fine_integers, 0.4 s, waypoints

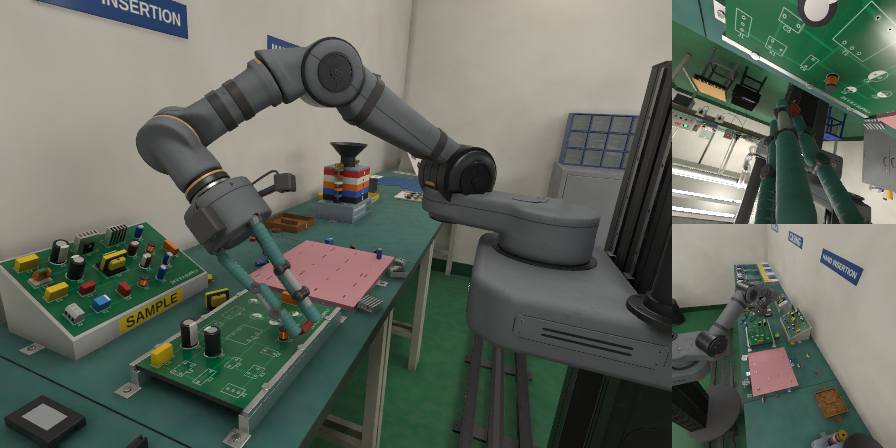R 353 268 91, -69 0 -72, 68 -33 -66, 24. Base. Camera 152 669 353, 36 -89 -28, -92 -39 5
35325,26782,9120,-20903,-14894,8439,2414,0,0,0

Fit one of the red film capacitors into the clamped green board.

34279,29193,5978,-17355,-17209,7660,2123,1,-6,0
